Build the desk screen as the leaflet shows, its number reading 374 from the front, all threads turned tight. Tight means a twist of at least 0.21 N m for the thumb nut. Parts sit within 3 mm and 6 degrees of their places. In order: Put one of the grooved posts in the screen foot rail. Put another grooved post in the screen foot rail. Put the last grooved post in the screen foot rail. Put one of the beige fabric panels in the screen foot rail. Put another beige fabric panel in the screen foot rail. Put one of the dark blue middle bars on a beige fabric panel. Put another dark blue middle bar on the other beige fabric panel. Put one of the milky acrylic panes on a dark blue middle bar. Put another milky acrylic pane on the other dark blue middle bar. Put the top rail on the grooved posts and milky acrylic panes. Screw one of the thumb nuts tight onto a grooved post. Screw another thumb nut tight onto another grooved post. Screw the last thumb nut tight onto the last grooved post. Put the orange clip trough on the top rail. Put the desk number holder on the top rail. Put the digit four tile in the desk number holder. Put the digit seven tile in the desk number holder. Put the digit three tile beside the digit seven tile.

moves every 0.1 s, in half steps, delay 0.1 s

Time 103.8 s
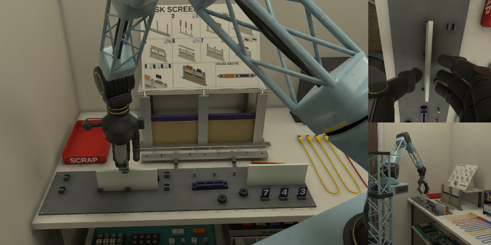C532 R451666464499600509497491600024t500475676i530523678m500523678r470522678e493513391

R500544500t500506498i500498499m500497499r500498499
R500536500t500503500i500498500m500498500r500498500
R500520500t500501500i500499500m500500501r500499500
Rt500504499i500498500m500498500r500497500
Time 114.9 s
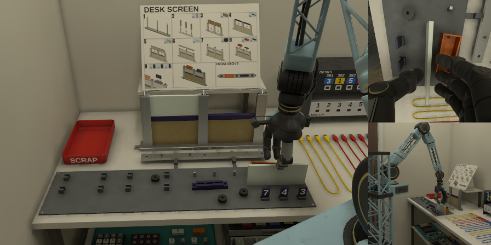C532 R567671468500600509499491600017t500479676i530519678m500519678r470520678e562496419

R499520498t500501500r500500501
R500508500t500501500r500499500
Rt500505499i500498500m500498500r500497499
Rt500500501i500500501m500500501r500499500
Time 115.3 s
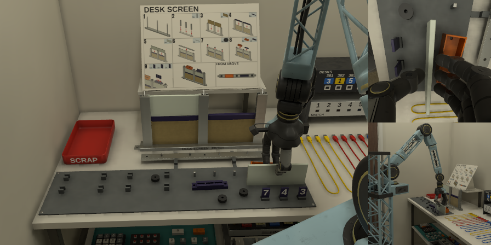C532 R567675468500600510499490600015t500480675i530519678m500518678r470519678e563498422

Rm500499500r500499500
Rt500502501i500497500m500496500r500496500
Rt500504500i500495500m500494500r500495500
Rt500505500i500494500r500495500
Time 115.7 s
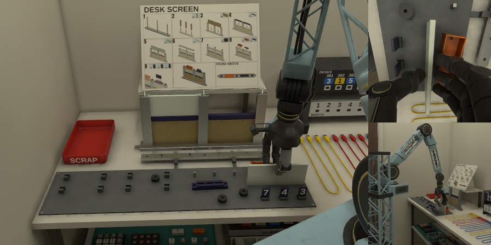C532 R567675468500600510499490600011t500482676i530517678m500516678r470516678e563498422

Rt500505500i500495500m500495500r500495500
Rt500501500i500495500m500498500r500495500
Ri500499500r500499500
Rt500505498i500498499m500497499r500499499
Rt500511496i500496498m500495498r500497498
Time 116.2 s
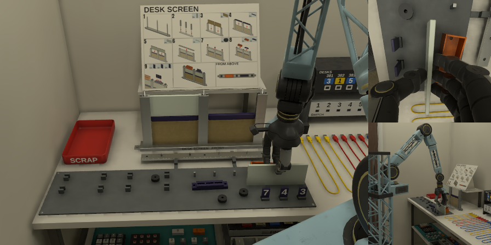C532 R567675468500600510499490600005t500484677i530513679m500513679r470512679e563498421

Rt500513494i500494497m500493497r500495497
R500498500
R499486498t500512495i500494498m500493497r500494498
R497470499i500494498
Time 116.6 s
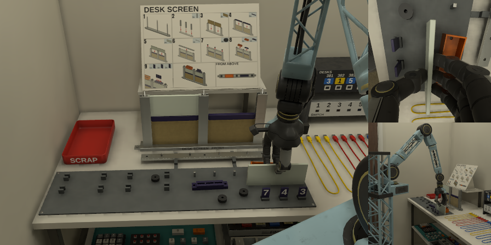C532 R567675468500600510499490600003t500486676i530512678m500512678r470513678e563498421

R488450503
R477434507
R469420519
R464410532e454464437
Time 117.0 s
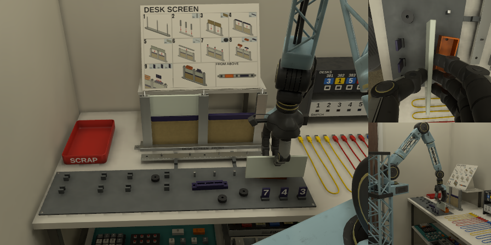C532 R564664469499600510499490600003t500486676i530512678m500512678r470512678e558490410

R463406546
R460408556
R464412560502498499500
R465414567
